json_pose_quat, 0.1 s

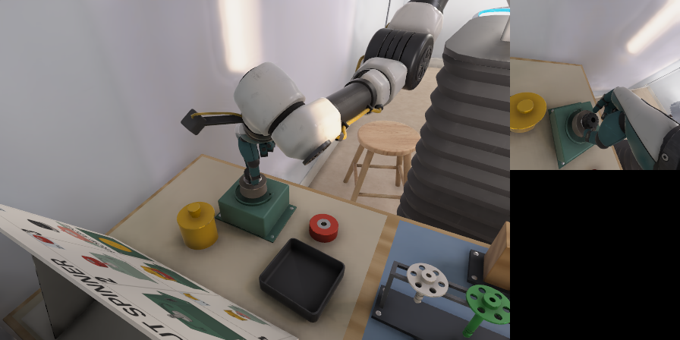R 526 -342 119, 0 0 -100, -60 -80 0, 23, tips 16 20 125, 16 73 125, 6 43 74, -10 40 66, -21 39 59. Base. Camera 861 -9 486, -57 -55 -61, -65 76 -8
{"arm": {"position": [0.526, -0.342, 0.119], "rotation": [0.002, 0.949, -0.316, 0.001], "gripper": 0.023, "thumb": [0.016, 0.020, 0.125], "index": [0.016, 0.073, 0.125], "middle": [0.006, 0.043, 0.074], "ring": [-0.010, 0.040, 0.066], "little": [-0.021, 0.039, 0.059]}, "base": [0.000, 0.000, 0.000]}

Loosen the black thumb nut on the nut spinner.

{"arm": {"position": [0.527, -0.342, 0.119], "rotation": [0.001, 0.950, -0.311, 0.000], "gripper": 0.022, "thumb": [0.015, 0.023, 0.125], "index": [0.015, 0.071, 0.125], "little": [-0.022, 0.039, 0.060]}}
